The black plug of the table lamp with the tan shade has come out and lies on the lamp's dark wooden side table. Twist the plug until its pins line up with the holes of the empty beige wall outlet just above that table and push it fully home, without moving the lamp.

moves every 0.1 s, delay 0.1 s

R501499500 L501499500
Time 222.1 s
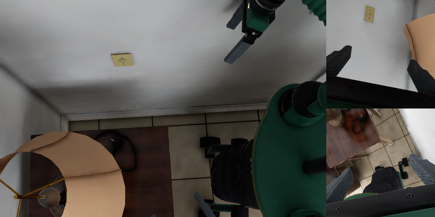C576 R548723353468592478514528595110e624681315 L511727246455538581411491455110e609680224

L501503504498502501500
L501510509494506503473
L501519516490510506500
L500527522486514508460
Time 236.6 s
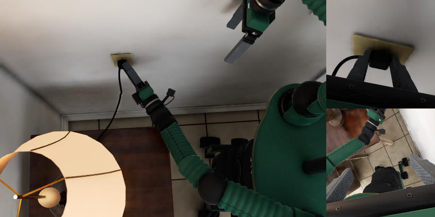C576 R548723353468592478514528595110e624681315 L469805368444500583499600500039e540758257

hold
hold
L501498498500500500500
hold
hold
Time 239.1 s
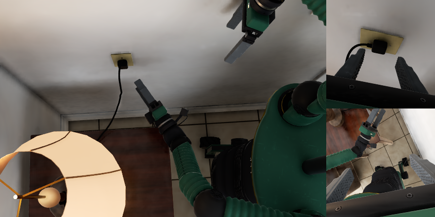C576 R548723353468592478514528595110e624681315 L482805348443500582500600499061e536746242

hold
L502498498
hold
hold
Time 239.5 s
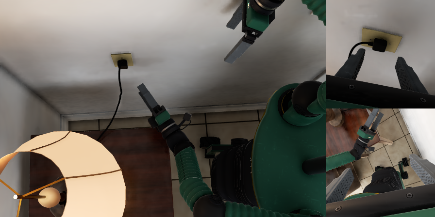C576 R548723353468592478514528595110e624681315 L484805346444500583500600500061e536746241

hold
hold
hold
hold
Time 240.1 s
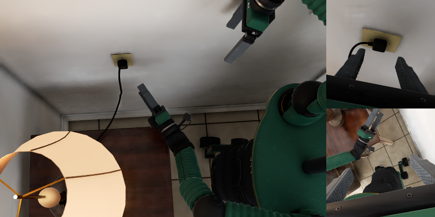C576 R548723353468592478514528595110e624681315 L484805346444500583500600500061e536746241

done
